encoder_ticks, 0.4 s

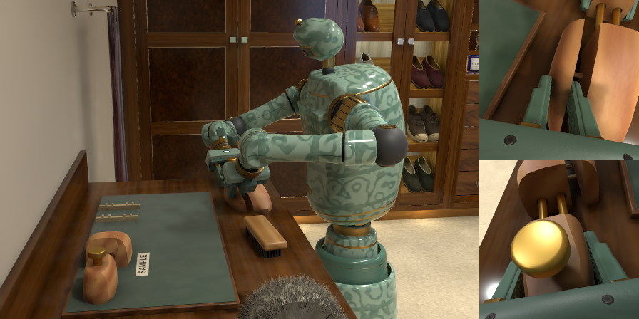R joints 76 6 -73 90 -103 58 -50, 428 196 17, -20 83 -51, 97 24 -1, 55. L joints 131 89 -122 110 -75 77 -88, 444 348 39, 16 -65 -75, -97 -24 -1, 19. Torso joints 233. Base. Camera 599 1671 499, -12 -96 -27, -99 12 1
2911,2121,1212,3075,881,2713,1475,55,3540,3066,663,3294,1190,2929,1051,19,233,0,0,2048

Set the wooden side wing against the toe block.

2910,2120,1212,3074,881,2713,1474,45,3538,3074,664,3304,1188,2925,1058,30,233,0,0,2048
